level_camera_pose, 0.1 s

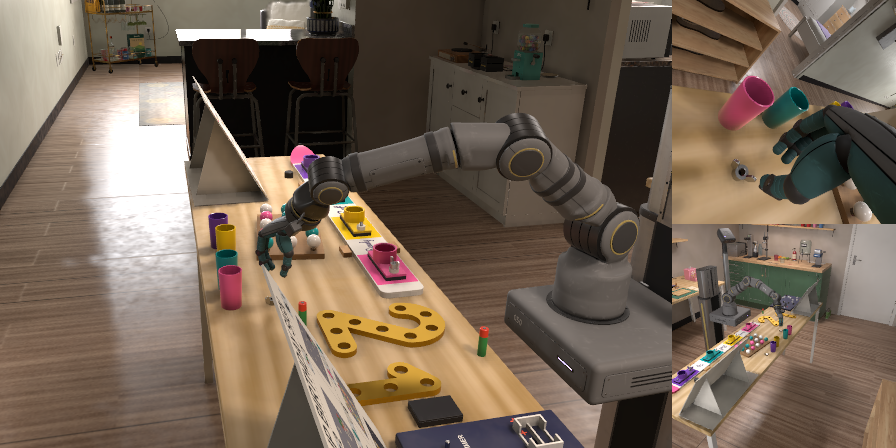R -99 520 1103, -1 100 1, -79 -1 61, 23, tips 12 21 104, 17 57 105, 3 57 105. Base. Camera 589, 1 36 93, 100 -2 0
R475630526499600501421499561023t500500500i500500500m500500500 B500500500

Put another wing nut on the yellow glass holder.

R474634525498600501423498563023
